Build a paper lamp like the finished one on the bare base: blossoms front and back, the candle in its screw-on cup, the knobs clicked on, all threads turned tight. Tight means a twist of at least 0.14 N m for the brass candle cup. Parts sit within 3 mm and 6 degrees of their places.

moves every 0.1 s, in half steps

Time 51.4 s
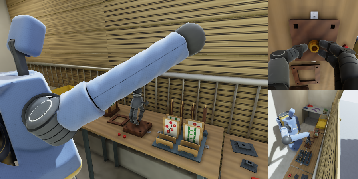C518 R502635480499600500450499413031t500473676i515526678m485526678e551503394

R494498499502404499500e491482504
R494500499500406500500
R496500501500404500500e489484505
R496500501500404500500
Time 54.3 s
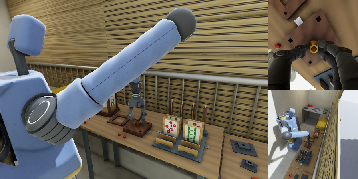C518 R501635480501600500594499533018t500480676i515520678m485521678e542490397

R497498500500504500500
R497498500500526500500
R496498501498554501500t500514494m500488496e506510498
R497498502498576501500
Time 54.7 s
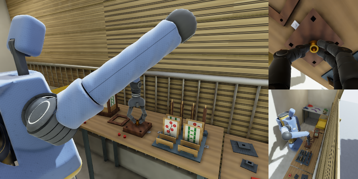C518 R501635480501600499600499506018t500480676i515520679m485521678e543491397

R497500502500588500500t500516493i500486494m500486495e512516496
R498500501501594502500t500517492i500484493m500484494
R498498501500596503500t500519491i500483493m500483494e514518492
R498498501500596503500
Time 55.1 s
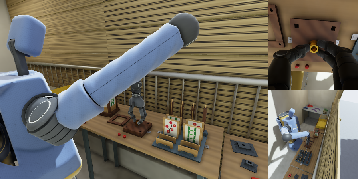C518 R501635480500600499580499440017t500481676i515520678m485521678e545495397

R498500501500596500500
R498498501500596500500e514520492
R498498501501594502500
R498498501503596500500e514518488
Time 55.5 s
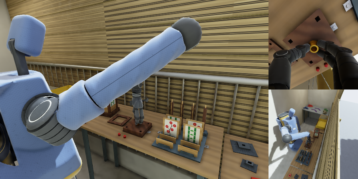C518 R502635480500600499529499404017t500481676i515520678m485521678e548499396

R500498500503596500500
R498498501500596500500e513518491
R500498500500596500500
R497498500502596499500e512516489
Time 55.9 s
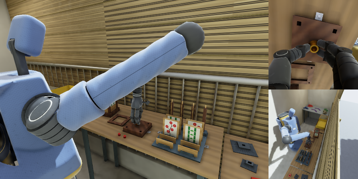C518 R502635480499600499451498413017t500481676i515520678m485521678e550502395

R499498498502596499500
R499498498502596499500e510516490
R499498498502594499500
R497498500500594497500e508514494
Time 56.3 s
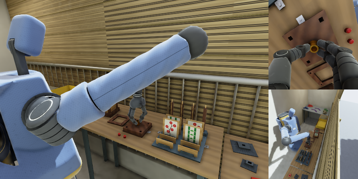C518 R502635480499600500406499466017t500481676i515520678m485521678e553506393

R497498500499596498500
R497498500499596498500e506512498
R497498500500596497500
R497498500500596497500e504510499
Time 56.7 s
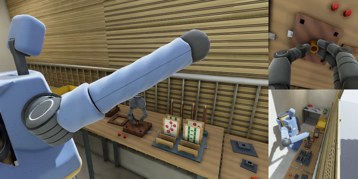C518 R502635479499600501407499537017t500481676i515520678m485521678e554509392

R497498500499596498500
R497498500497596500500e502508503
R497498500497596500500
R497498500498596497500
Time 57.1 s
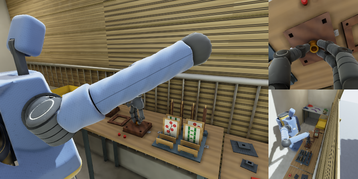C518 R502635479499600501455499589017t500481676i515520678m485521678e556512391

R497498500498596497500e503510508
R496500501497594500500
R496500501497594500500e502508506
R497498500497588500500
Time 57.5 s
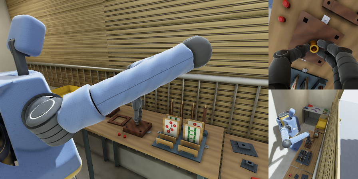C518 R501635479501600501523499597017t500481676i515520678m485521678e557515391

R497500500497570500500
R497500500498546501500e499502506
R497498500498522501500
hold
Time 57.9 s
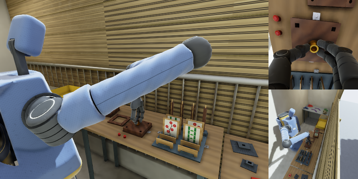C518 R501635479501600501550498587017t500481676i515520678m485521678e557515392

hold
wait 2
R499498498498498501500t500517493i500485494m500485495
R499498498498494501500t500508497i500492497m500492497
R498498501498494501500t500497500i500502499m500501499
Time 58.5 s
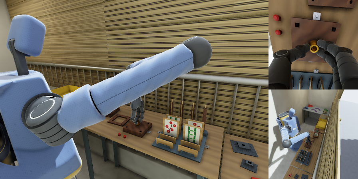C518 R501635479501600501549498587017t500481676i515520679m485521678e557515392

R498500501498490501500t500492501i500505500m500505500
R499498498498474501500t500492501i500506500m500506500
R499498498498454501500m500505501
R500500500500430500500t500498500e496492501
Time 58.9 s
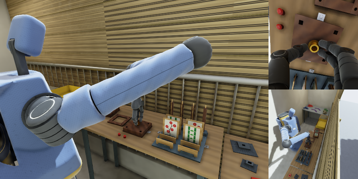C518 R501635479500600501530500595030t500473677i515525678m485525678e557515392

R500500503500412500500
R498498501502404499500e493484500
R500500500502404499500
R500500500500404500500
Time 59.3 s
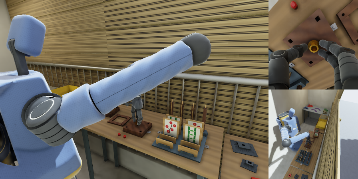C518 R502635479500600501462499593031t500473677i515526678m485526678e556512392

R500500503500404500500e494486502
R497498502502402499500
R497498502502402499500
R498500501500404500500e493488505
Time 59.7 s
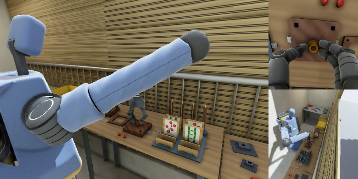C518 R502635480500600501410499544031t500473677i515526678m485526678e554510392

R498500501500404500500
R497498502502404499500e492484503
R498498501502404499500
R497498502500402500500e491484504
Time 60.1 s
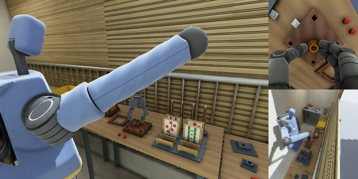C518 R502635480499600500404500473031t500473677i515526678m485526678e553507393

R497500502500402500500
R497500502502404499500e490484507
R496498501502404499500
R496498501500404500500e491482504
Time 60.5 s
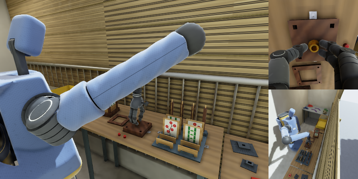C518 R502635480500600500446500416031t500473677i515526678m485526678e551503394

R496500501500402500500
R496498501500404500500e491484504
R494498499502404499500
R494500499502404499500e490482502
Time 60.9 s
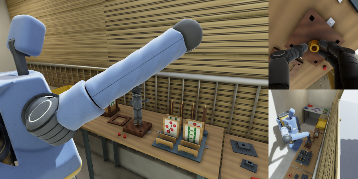C518 R501635480500600499516499401031t500473677i515526678m485526678e548499396

R496500498500402500500
R497498500500404500500e490484502
R497500500501404502500
R496498498500404500500e490482502
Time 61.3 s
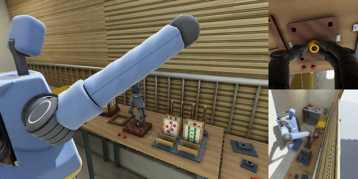C518 R501636480500600499578500438031t500473677i515526678m485526678e546496396

R496498498502404499500
R497498500502404499500e488482504
R499500498500404500500
R499498498500412500500e490484502
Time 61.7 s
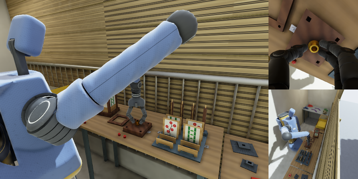C518 R501635480501600500600499505031t500473677i515526678m485526678e543492397

R499500498500430500500
R497500500500454500500
R497500500500478500500
hold
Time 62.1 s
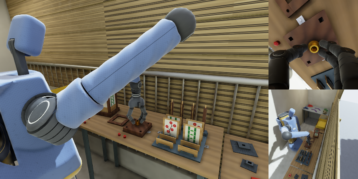C518 R501635480501600500591500541031t500473677i515526678m485526678e542490397

hold
Rt500503500i500496500m500496500
Rt500505500i500494500m500495500
Rm500494500
Rt500505500i500494500m500494500
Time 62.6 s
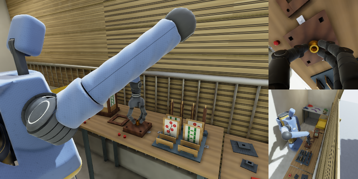C518 R501635479501600500591500541022t500477676i515521678m485522678e542490397

Rt500505500i500494500m500494500
Rt500505500i500499499m500499499
Rt500503498i500496498m500496498
Rt500511495i500490496m500490496
Rt500518492i500484494m500483494
Rt500520491i500482493m500481493
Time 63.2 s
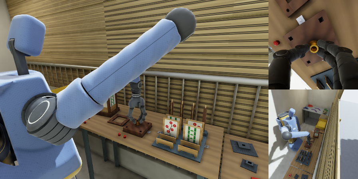C518 R501635480501600500591499541018t500480676i515520678m485521678e542490397

R497498500500504500500m500482493
R497498500500526500500
R496498501498552501500e506508498
R497498502500576503500
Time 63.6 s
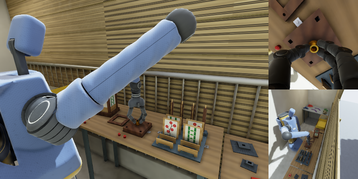C518 R501636480501600500597499523017t500480676i515520678m485521678e543491397

R497498502500590503500e511516495
R498498501500596503500
R498498501498598501500
R498498501498596501500e514520495
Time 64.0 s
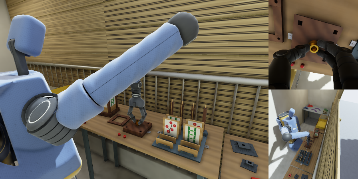C518 R501636480501600499589499455017t500480676i515520678m485521679e545495397

R498498501501598502500
R498498501501598502500e515520490
R498498501501598502500
R498498501500598500500e513518491
